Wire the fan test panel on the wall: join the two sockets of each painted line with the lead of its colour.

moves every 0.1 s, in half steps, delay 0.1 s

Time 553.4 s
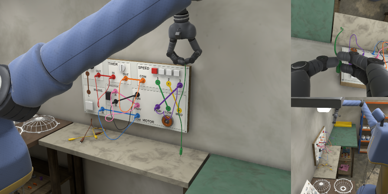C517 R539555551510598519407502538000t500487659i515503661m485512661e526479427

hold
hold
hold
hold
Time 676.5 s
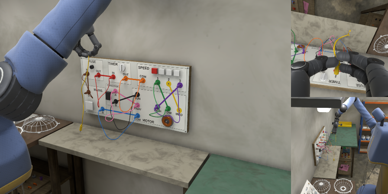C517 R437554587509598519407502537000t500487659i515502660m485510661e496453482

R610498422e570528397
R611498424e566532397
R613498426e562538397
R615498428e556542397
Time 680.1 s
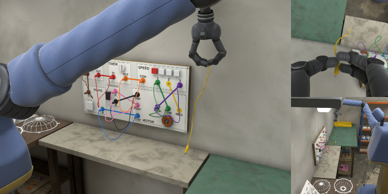C517 R560554538510598519407502538000t500487659i515502660m485510661e528483416

hold
hold
hold
hold
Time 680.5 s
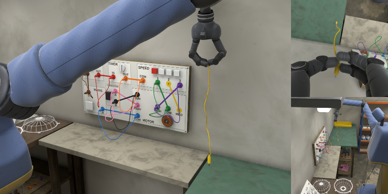C517 R560554538510598519407502538000t500487659i515502660m485510661e528483416

hold
hold
hold
hold
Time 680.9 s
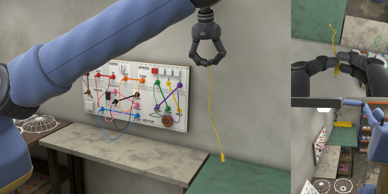C517 R560554538510598519407502538000t500487659i515502660m485510661e528483416

hold
hold
hold
hold
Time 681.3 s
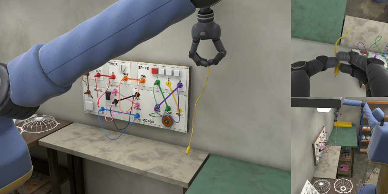C517 R560554538510598519407502538000t500487659i515502660m485510661e528483416

hold
hold
hold
hold
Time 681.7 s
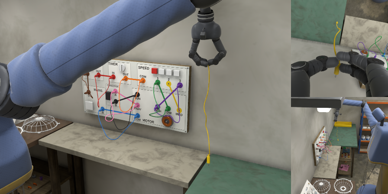C517 R560554538510598519407502538000t500487659i515502660m485510661e528483416

hold
hold
hold
hold
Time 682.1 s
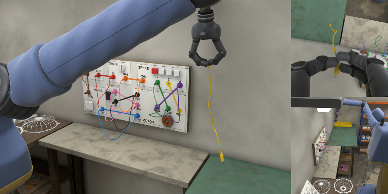C517 R560554538510598519407502538000t500487659i515502660m485510661e528483416

hold
hold
hold
hold
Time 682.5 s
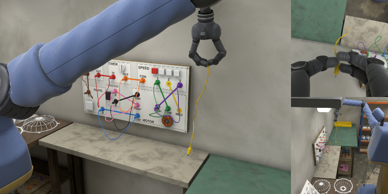C517 R560554538510598519407502538000t500487659i515502660m485510661e528483416

hold
hold
hold
hold
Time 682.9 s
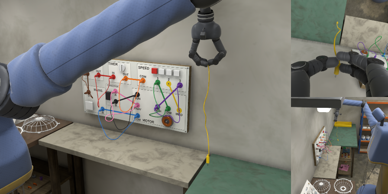C517 R560554538510598519407502538000t500487659i515502660m485510661e528483416

hold
hold
hold
hold
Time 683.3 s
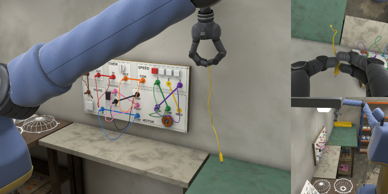C517 R560554538510598519407502538000t500487659i515502660m485510661e528483416

hold
hold
hold
hold
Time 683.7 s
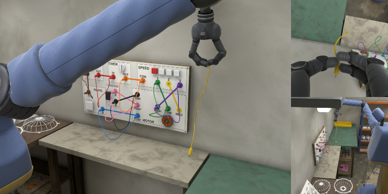C517 R560554538510598519407502538000t500487659i515502660m485510661e528483416

hold
hold
hold
hold
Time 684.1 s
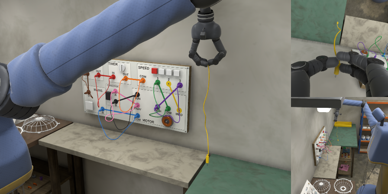C517 R560554538510598519407502538000t500487659i515502660m485510661e528483416

hold
hold
hold
hold
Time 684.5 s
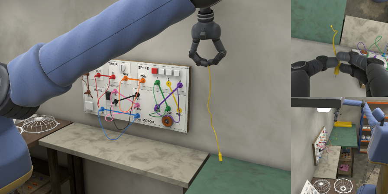C517 R560554538510598519407502538000t500487659i515502660m485510661e528483416

hold
hold
hold
hold
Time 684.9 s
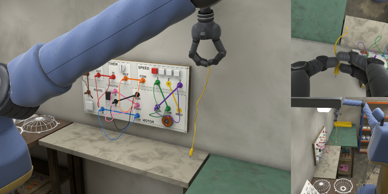C517 R560554538510598519407502538000t500487659i515502660m485510661e528483416

hold
hold
hold
hold
